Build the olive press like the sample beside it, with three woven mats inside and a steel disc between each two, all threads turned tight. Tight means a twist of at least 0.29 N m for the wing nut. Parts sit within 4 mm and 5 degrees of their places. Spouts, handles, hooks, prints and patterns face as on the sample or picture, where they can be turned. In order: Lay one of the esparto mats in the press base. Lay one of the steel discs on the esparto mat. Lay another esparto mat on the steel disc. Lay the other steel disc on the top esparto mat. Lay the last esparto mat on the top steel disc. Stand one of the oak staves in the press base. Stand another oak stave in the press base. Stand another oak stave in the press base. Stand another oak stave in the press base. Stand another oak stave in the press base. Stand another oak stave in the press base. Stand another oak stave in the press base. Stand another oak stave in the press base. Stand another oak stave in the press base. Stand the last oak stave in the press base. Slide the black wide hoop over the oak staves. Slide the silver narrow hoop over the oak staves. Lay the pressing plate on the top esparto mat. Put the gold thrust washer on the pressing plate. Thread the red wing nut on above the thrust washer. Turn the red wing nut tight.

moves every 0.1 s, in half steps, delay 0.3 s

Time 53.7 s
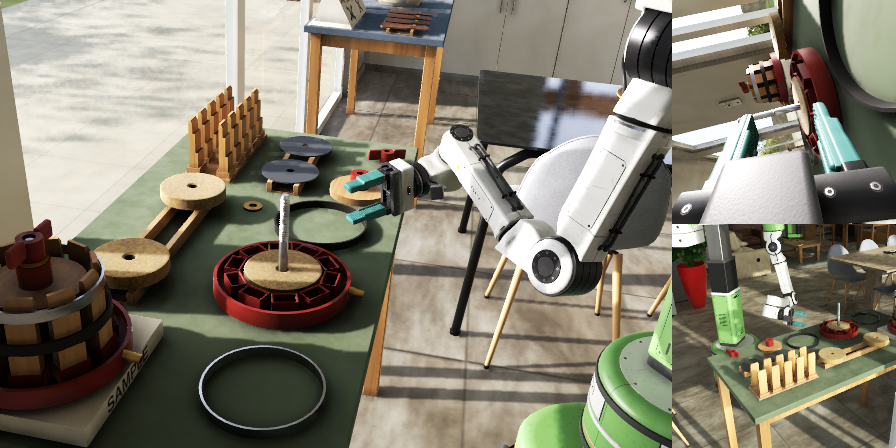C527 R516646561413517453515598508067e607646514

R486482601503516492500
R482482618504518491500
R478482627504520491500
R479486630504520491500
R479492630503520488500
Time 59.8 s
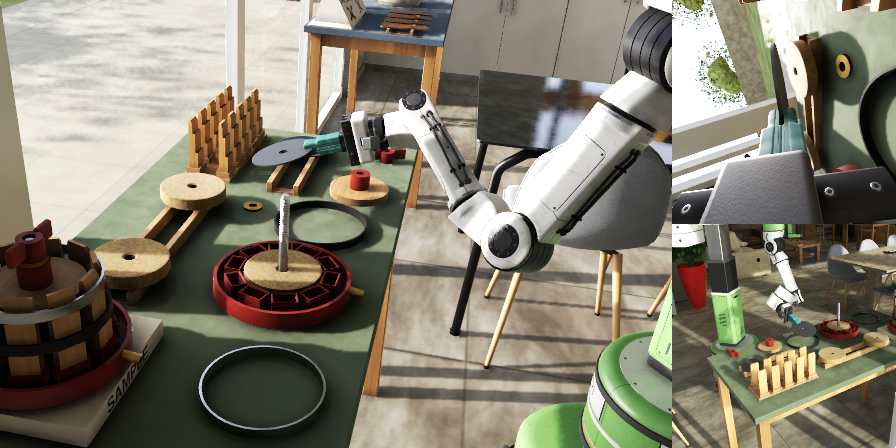C527 R494633588404527511527596496003e591641507

R499474425502512508500e510484406
R500478423502512508500e498470391
R501476412502516508500
R502472391502520511500
R502472374504522512500
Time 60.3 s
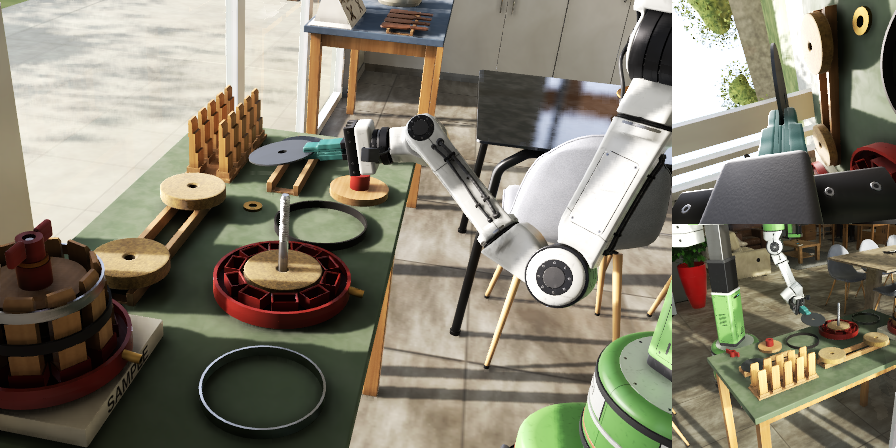C527 R495627569405520524520598495003e599640487

R504474371504522512500
R502476370505522511500
R502482370507522512500
R502492374507522512500
R502502384505520511500
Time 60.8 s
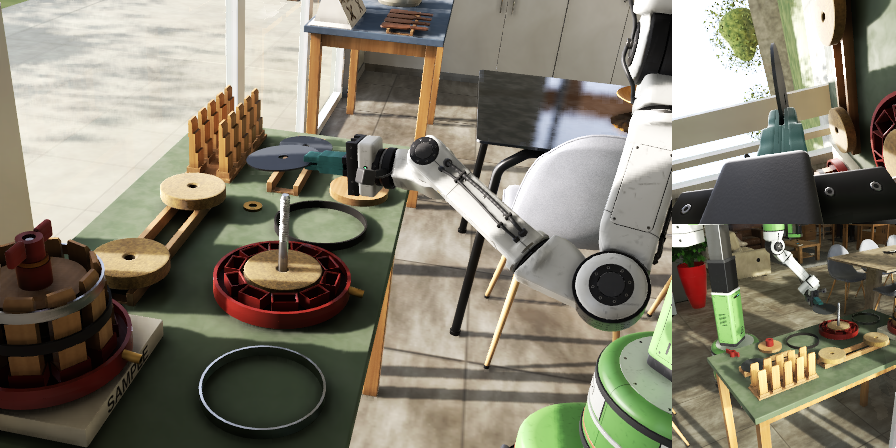C527 R496620540410510542509599495003e605617449

R500510409504514508500
R499514440504510505500
R500510471
hold
hold
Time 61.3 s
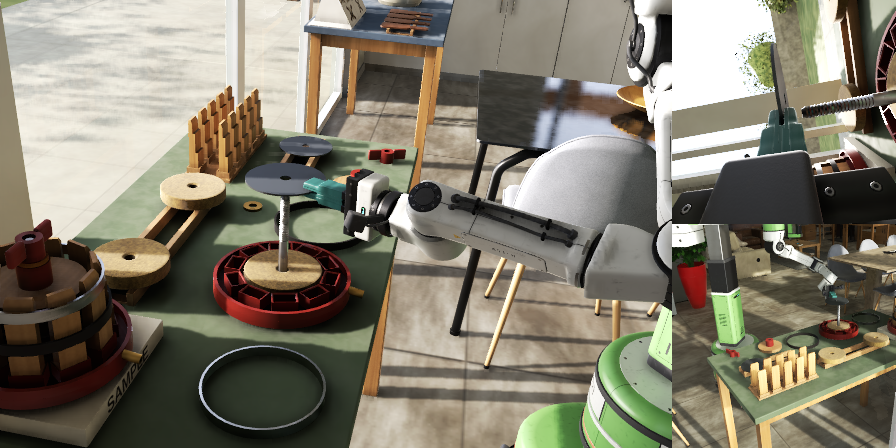C527 R497621512418501557501600499003e613598433

hold
R500498500
R500500500502500504500
R500508500
R500516500
R500522500
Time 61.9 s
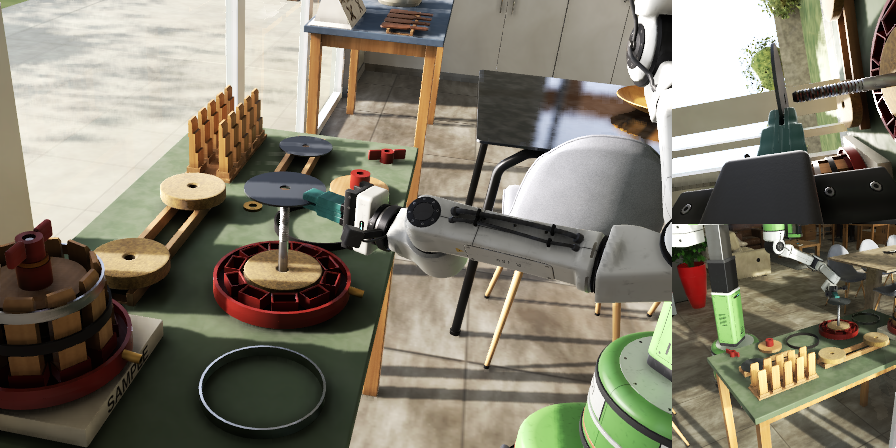C527 R497622510419501558501600499003e614598433

R500520500
R502510501
hold
hold
hold
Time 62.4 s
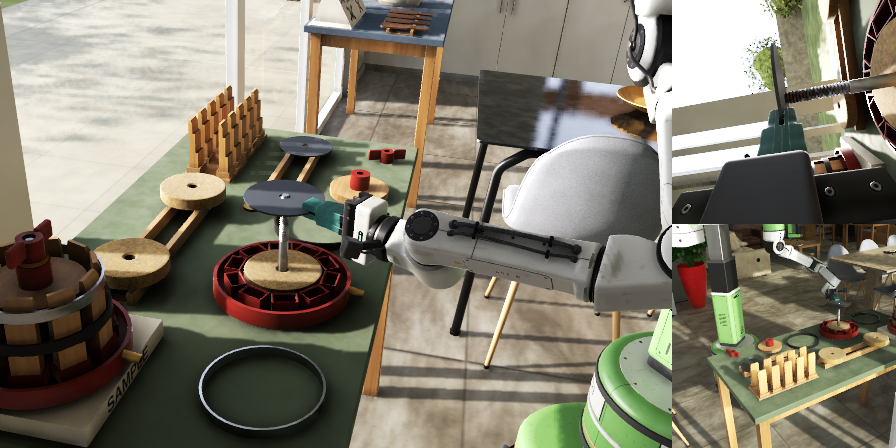C527 R497626510419500558500600500003e614601435

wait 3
R500496500
hold
hold
R499500502
R501510503
R502524501
R500546500
R500566500502500501500
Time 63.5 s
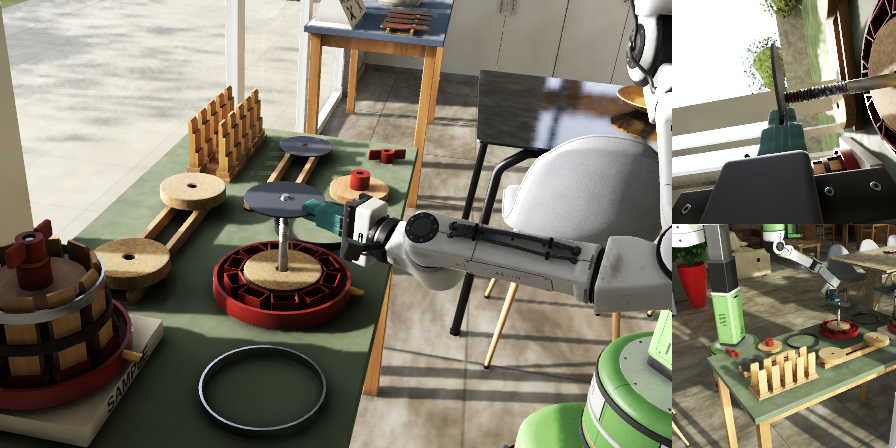C527 R497627510419500558500600500003e614602435

R502580501
R500580500
R500568500498500496500
R501556503496500492500
R500542500494500491500
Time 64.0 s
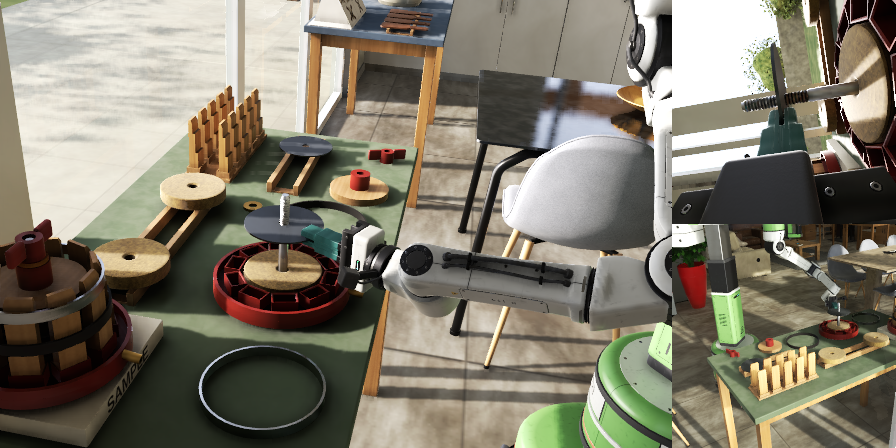C527 R497642510419499559499600500003e615612441

R500530500494500494500
R500516500
hold
hold
hold
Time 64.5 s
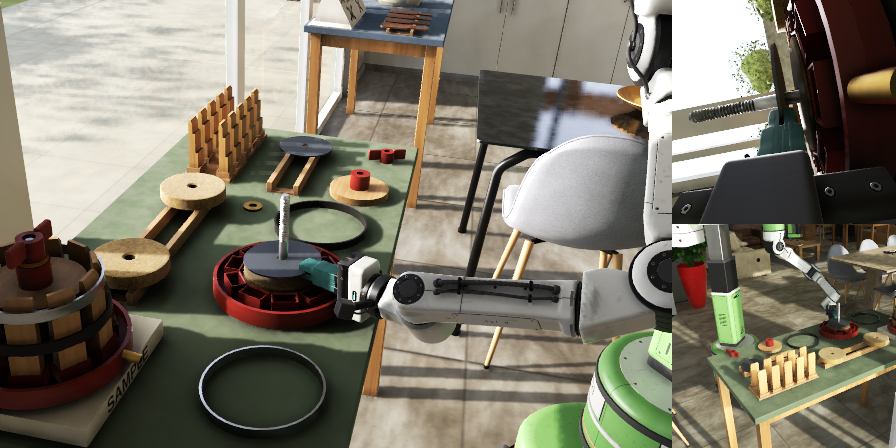C527 R497655510419507559506600496003e612612442

R500498500500500500510
R500498500500500500507
hold
hold
hold
hold
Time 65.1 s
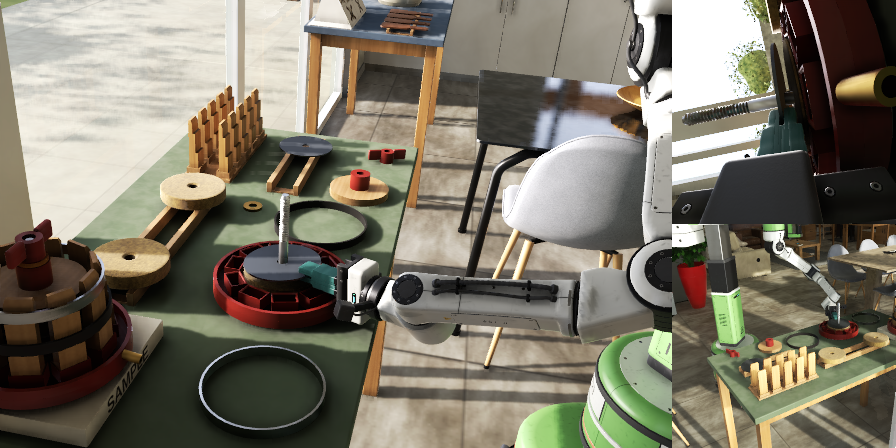C527 R497655510419508559506600495003e612612442

hold
hold
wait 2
R513498492
R528496480
R545492465
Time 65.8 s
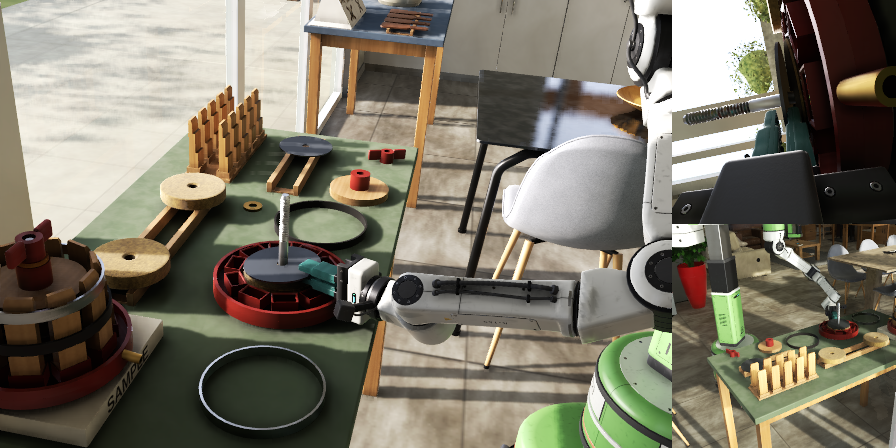C527 R497655510419507559506600495010e612612442

R557490454500498500500
R559482440499498497500
R545472436498498496540
R504458440496496495540
R459450454496494492540
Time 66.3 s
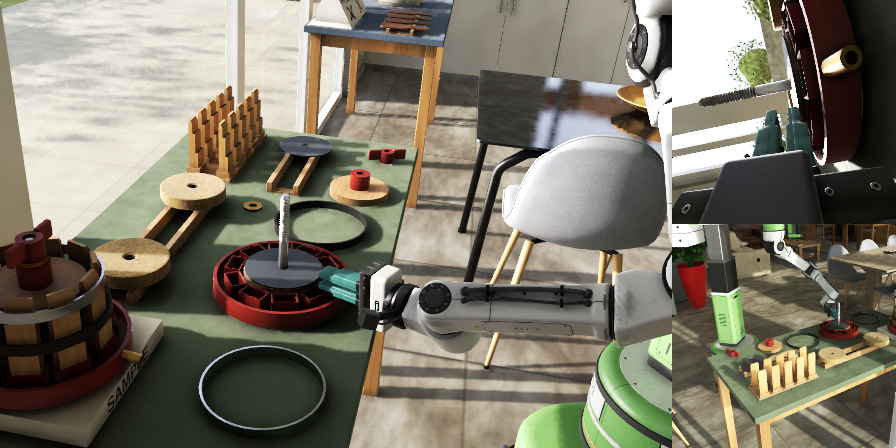C527 R509653500419508558507600495010e624608437

R415444473494492491540
R390446489492490490540
R377460508493490488540
R371476521493490488540
R371494535493488488540
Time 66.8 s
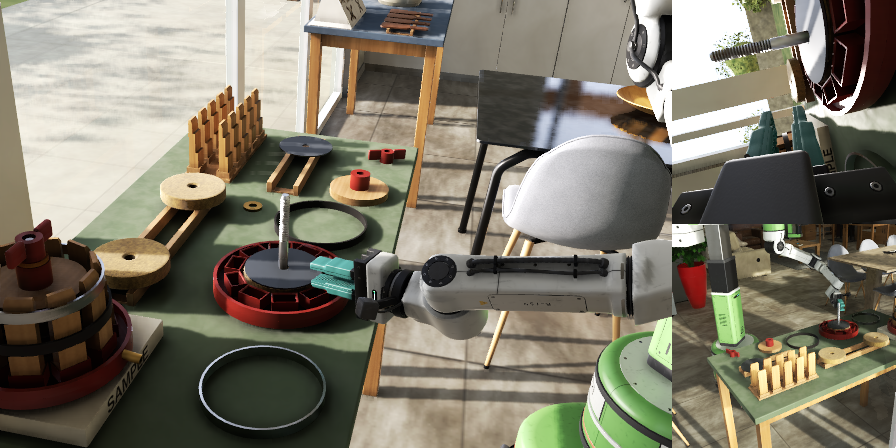C527 R496641490416517552514599491028e614592430

R373508543493488488540
R378520551493488488539
R383528554493488488500
R393532557493490488500
R408532552493490488500
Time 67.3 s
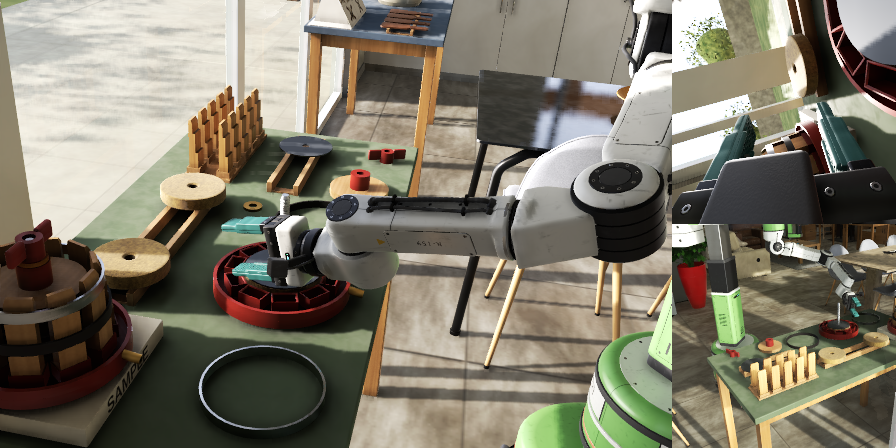C527 R463639498414528543525596487073e580584440

R434526538496492492500
R460518524499494494500
R482510510
R494504506498500499500
R500502500
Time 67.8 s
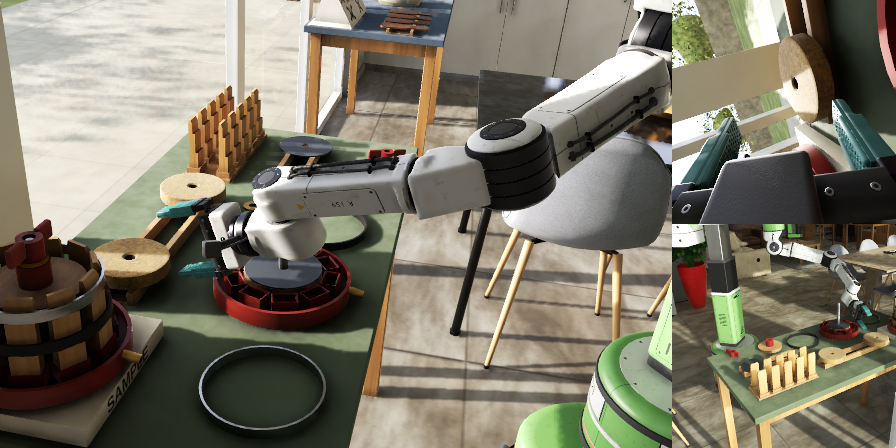C527 R442646510414537536534593486094e558581459

hold
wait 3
R501500498
R501502498
hold
hold
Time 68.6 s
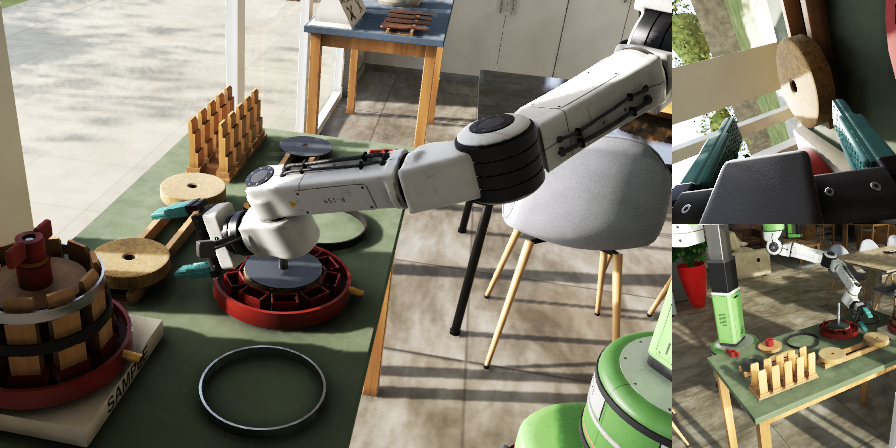C527 R441647510414537536534593486094e557581460

hold
R495508504
R487518508
R478528512
R471534512
R467528514
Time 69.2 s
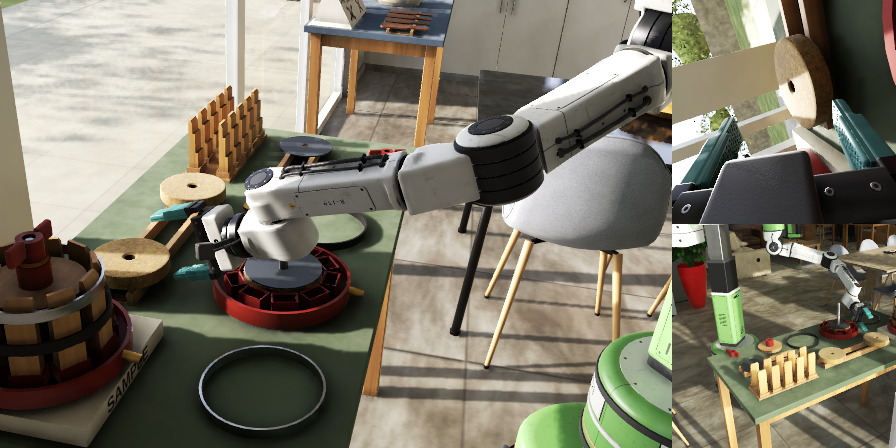C527 R440649511415537536534593486094e556582462

R468522515
R471514512
R473510511
R480498508
R489488505
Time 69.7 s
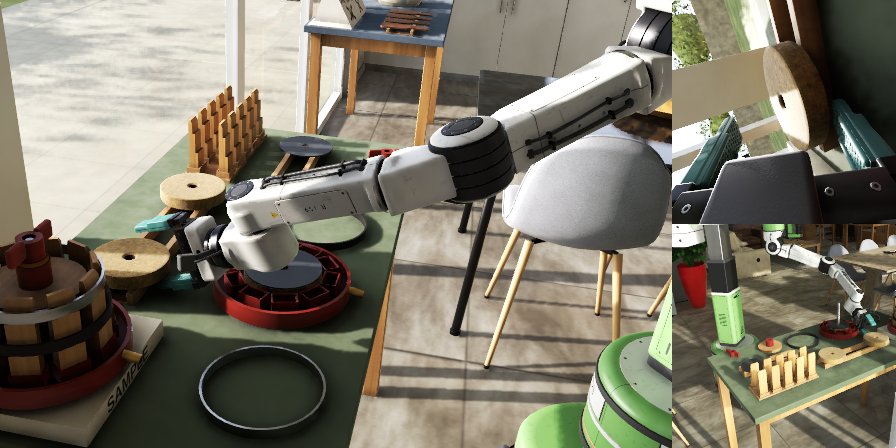C527 R432656514415537536534593486094e550587475

R494488501
hold
hold
R500498500500498500460
R500498500500500500460
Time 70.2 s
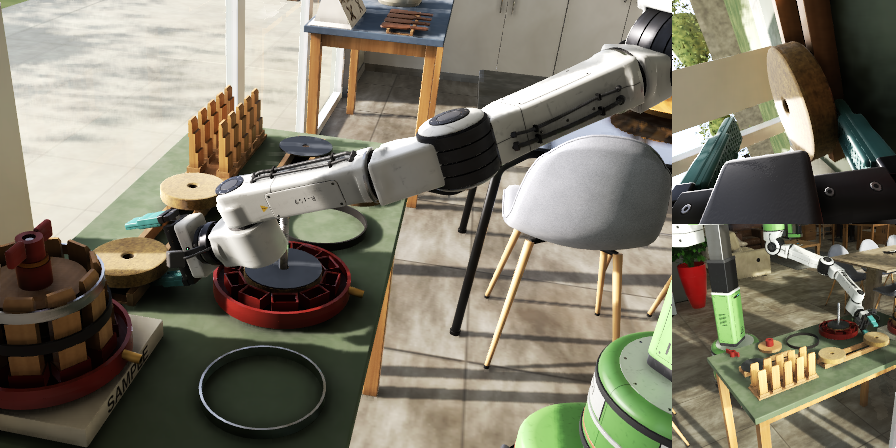C527 R429655515415537536534593486094e547586479

R500498500500500500460
hold
hold
R500498500500500500460
R502498501500500500460
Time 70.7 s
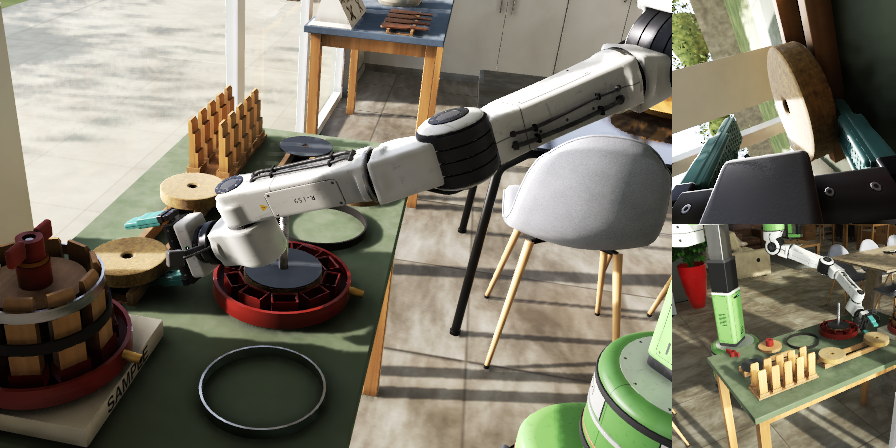C527 R429654515414537536535593486089e547586479

R502498501500500500460
R500500500500500500460
R500500500500500500460
R500500500500500500460
R500498500500500500465
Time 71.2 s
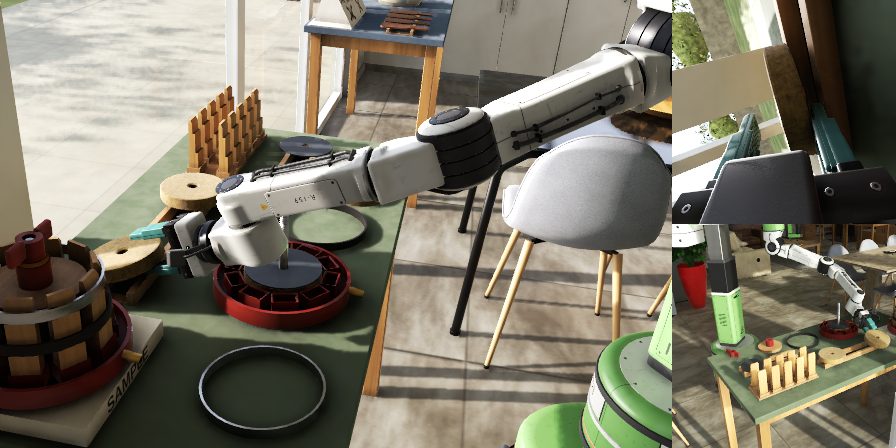C527 R429654515414537536535593486044e547585479

hold
hold
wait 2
R501486498
R503470499
R506444499501502503500
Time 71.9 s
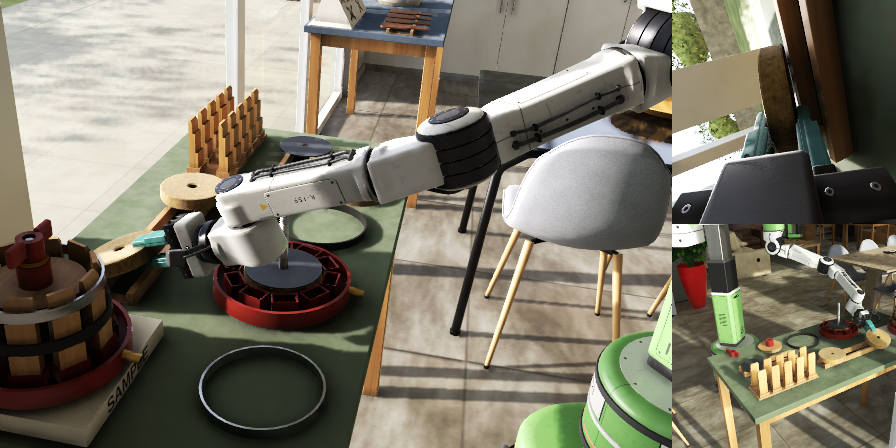C527 R429654516414537536535593486027e547585479

R514428500502508504500
R539410495504520508500
R568404492506532513500
R593410487511540517500e566464397
R607420487512546518500e572474406
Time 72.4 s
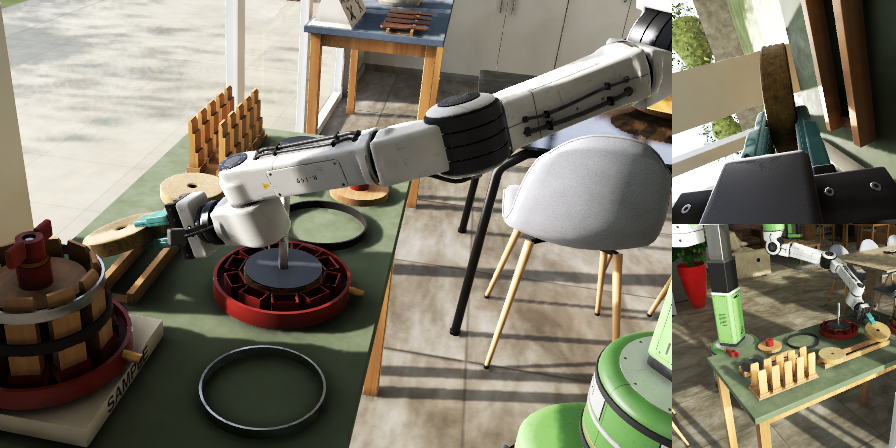C527 R433640515416535541532594485026e550575468

R617430486515550517500e573486419
R625442484516550515500e573492429
R629454482519550515500e566502443
R631468479520548513500
R623488481518544512500
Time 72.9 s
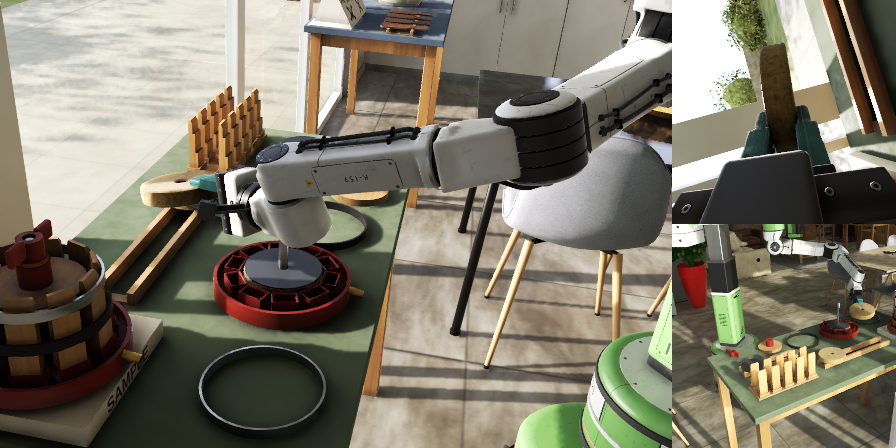C527 R460620512435518574512598486026e568568445

R610504482516540508500
R580510488513530506500
R549510491509520504500
R524508497
hold
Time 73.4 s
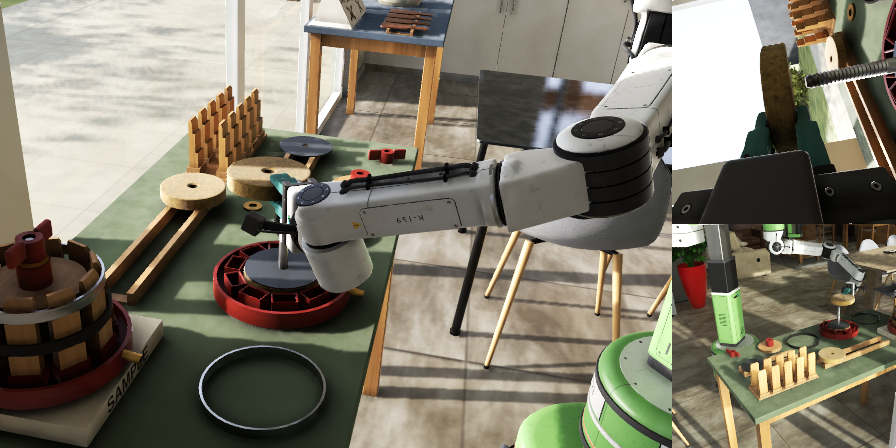C527 R489618507465502594501600498026e580573437

hold
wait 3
R499498502
hold
hold
hold
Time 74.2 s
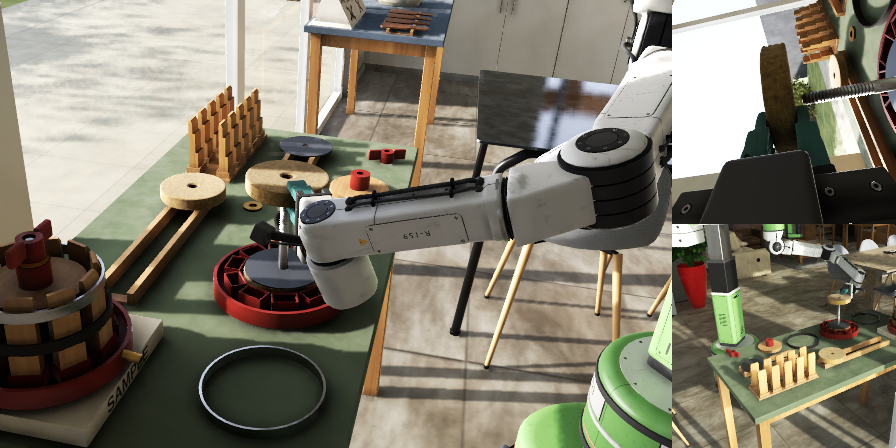C527 R492619506469500595500600500026e581575437

R500502500500500500500
R500508500497500501500
R502512501
R502514501498500499500
R500516500
R500514500
R500508500
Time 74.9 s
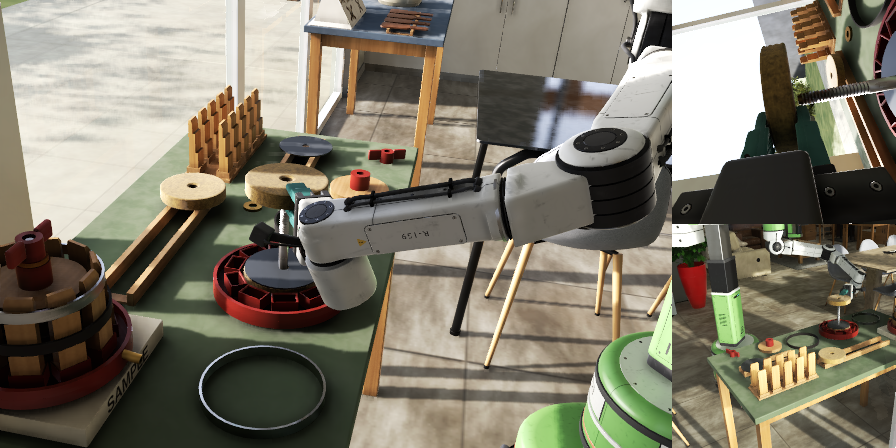C527 R492621506469502595500600498026e581575437

hold
hold
hold
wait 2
R503498499
hold
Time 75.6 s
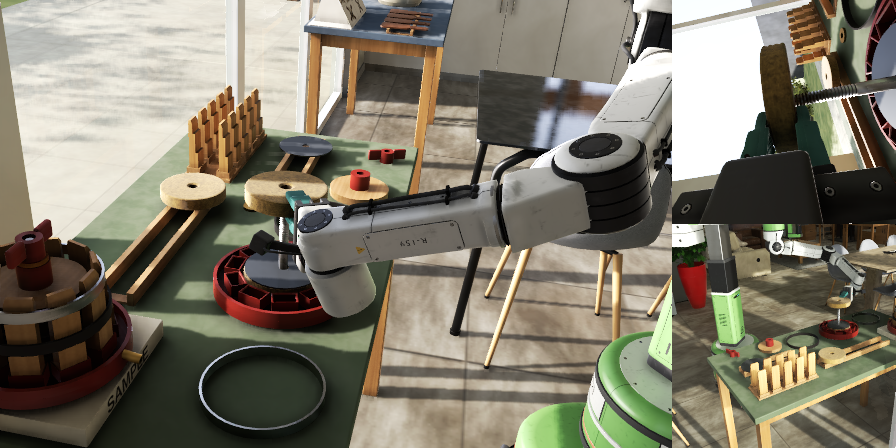C527 R492623506469502595500600498026e580577438

hold
R501508498
R501524498e492512509
R503548499
R503568499
R503580499
R503580499
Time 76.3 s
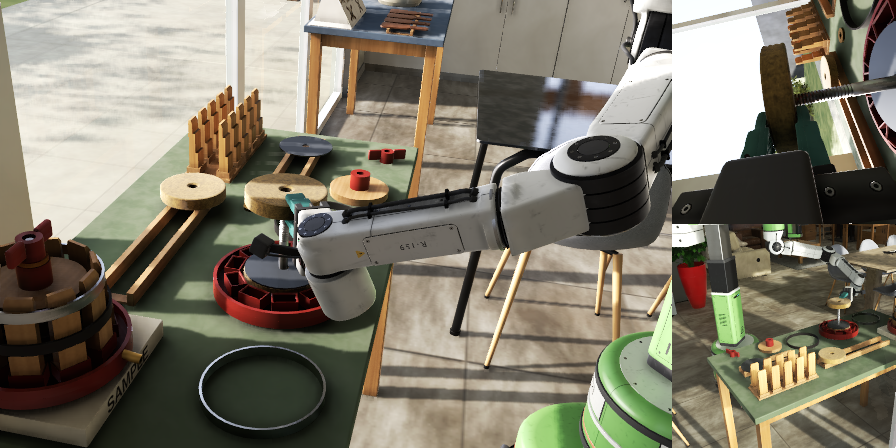C527 R492627506469502595500600498026e579580439

R502570501494500498500
R502558501489500498500
R502544501489500498500
R502534501491500496500
R501516498
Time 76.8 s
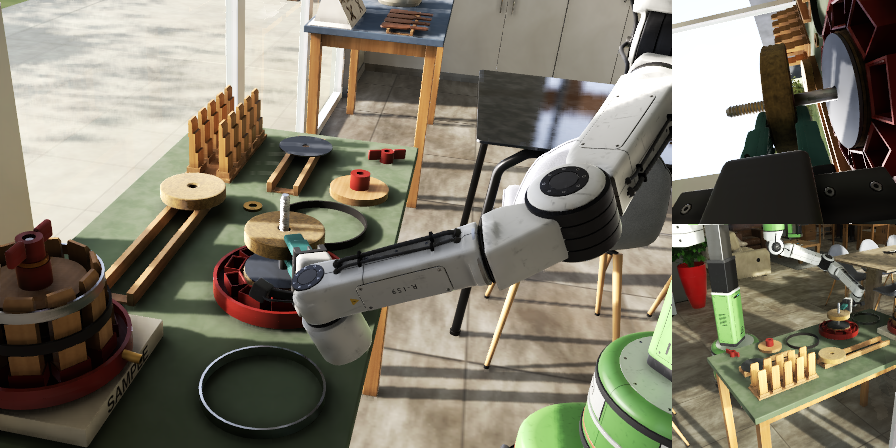C527 R492646506468504595501600496026e576591446

R501504498
R501500498500502500500
hold
hold
R503498499500500500510
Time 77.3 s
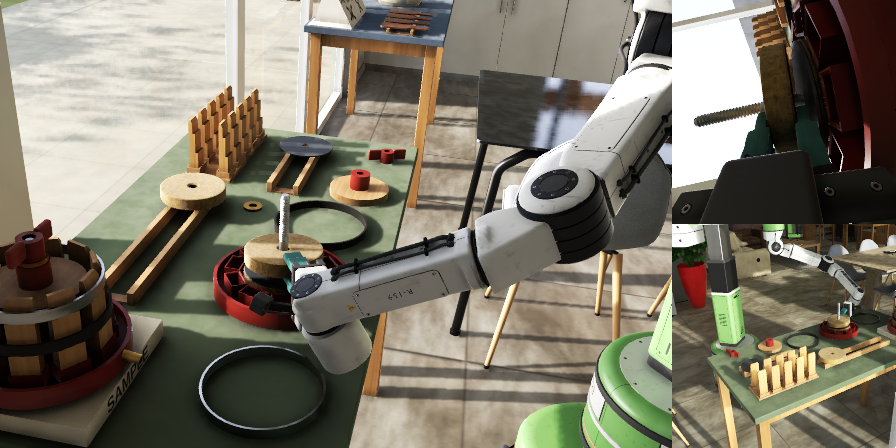C527 R492652507468510594503600490026e575592447

R503498499500500500507
hold
hold
hold
hold
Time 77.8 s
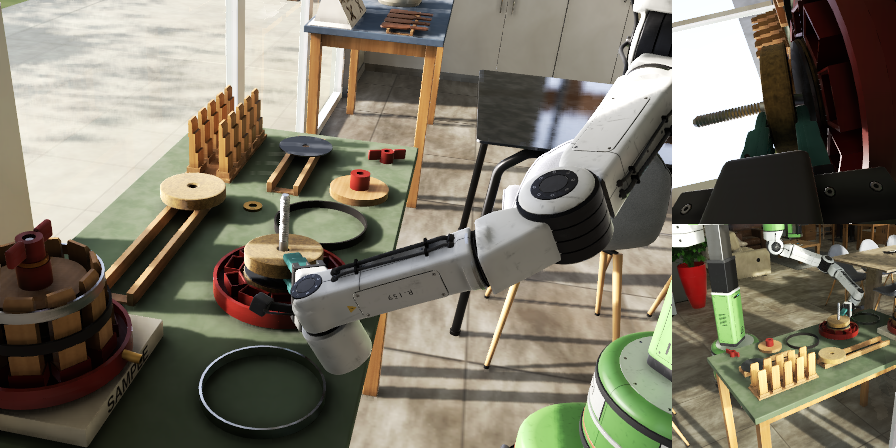C527 R492652507468510594502600490026e576592447

hold
hold
hold
R503496488e497492498
R509494472
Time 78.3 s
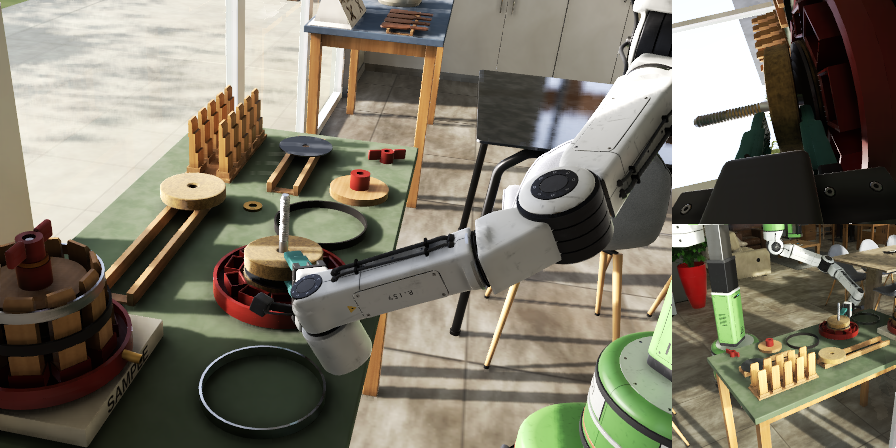C527 R492652507469510594503600490033e576592447

R516492451
R523492436
R532480430
R535468439498498499540
R533452476498496499540
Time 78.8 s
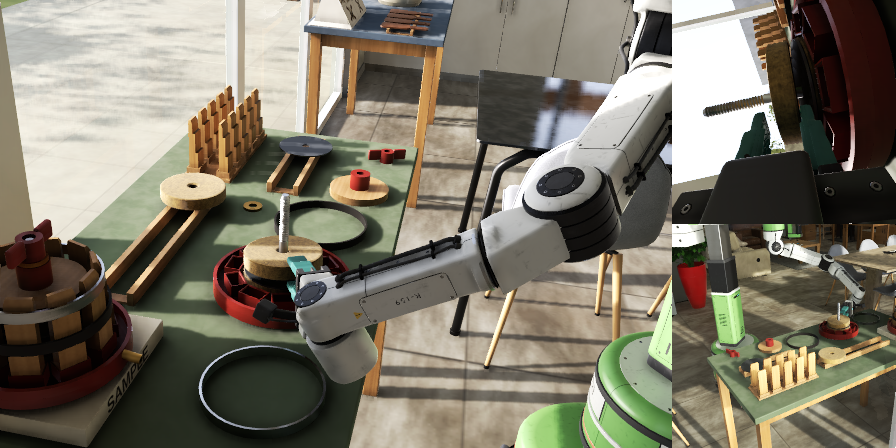C527 R495650497468510594502600490033e578590444

R527442520500496500540
R519436565498494499540e529444467
R513436593497490498540e523440472
R509448614496486499540e511454483
R509466621494482498540
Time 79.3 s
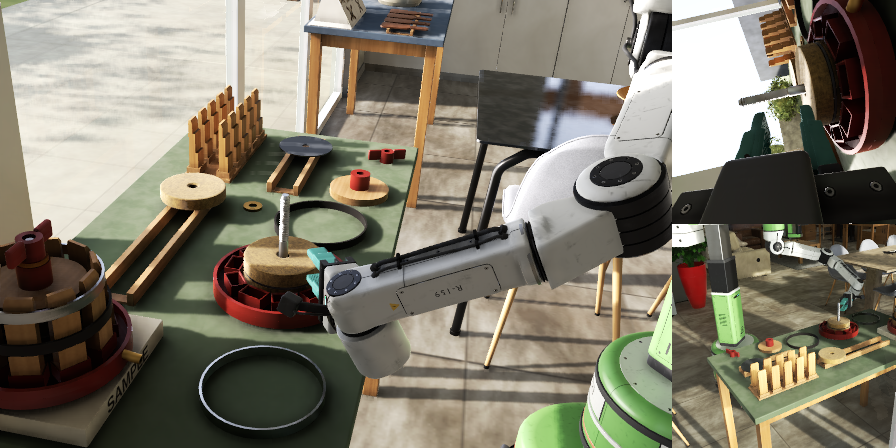C527 R503638496465511593504599489038e589579434

R507482627495482497535
R506490626495482497500
R504496628495482497500
R506500626495482497500
R507506627495482497500
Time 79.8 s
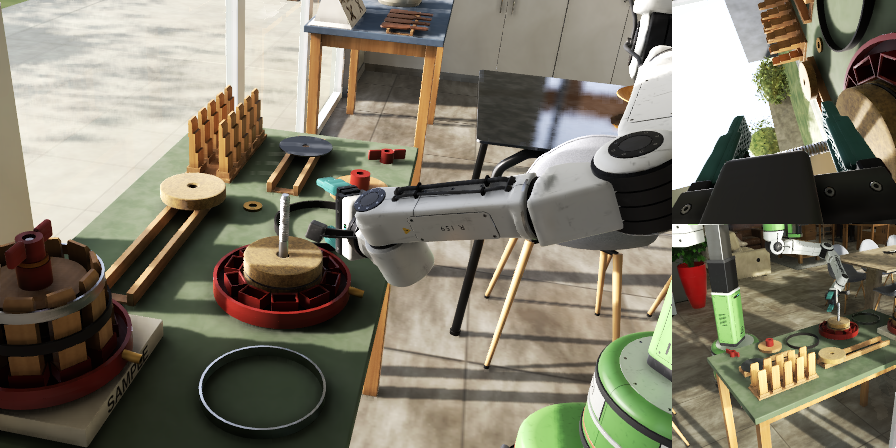C527 R504630527452516586508599486083e588575433

R506508626495482497500
R507510624495482497500
R507512624495482497500
R508512625495480497500e480616599
R506514626495480497500
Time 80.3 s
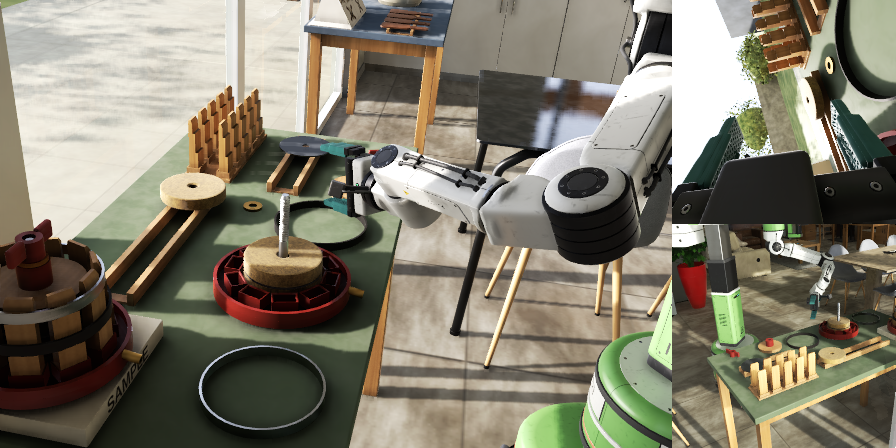C527 R506631560440522577513598483091e579594445

R507516624496480495500
R507518624496482495500
R507518624498482496500
R505520623497480498500
R506522621495480497500
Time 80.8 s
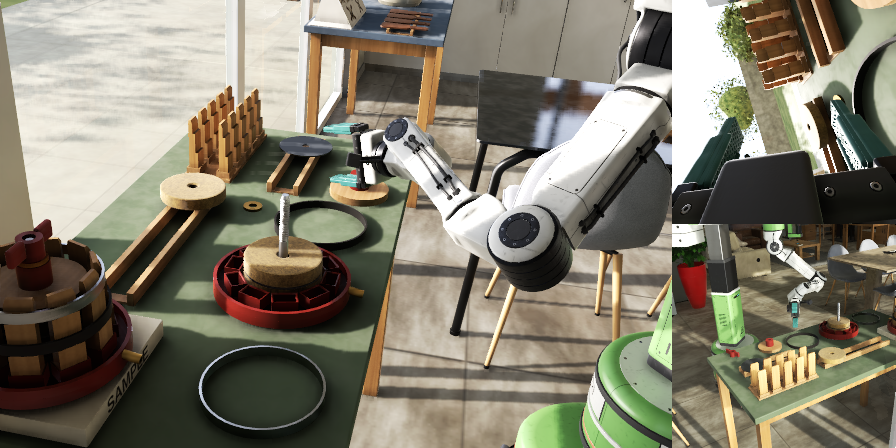C527 R508635593429527565520596482091e574620475

R507522620496482495500
R508522618498482496500e477500636
R508522618498482496500e468480635
R506518621498482496500e474468641
R505520623498482496500e484458648
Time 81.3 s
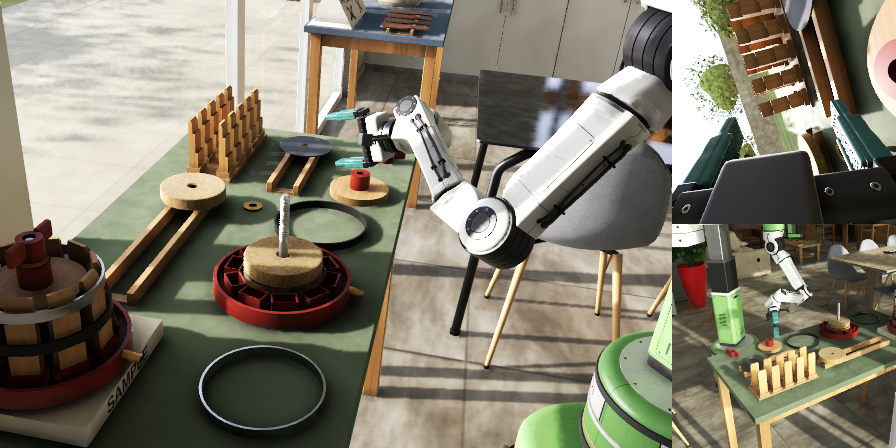C527 R509640625421532552527595482091e572630512

R507520617498484496500
R506516607498484496500
R505512580499488497500
R504506553500492500500
R500502526
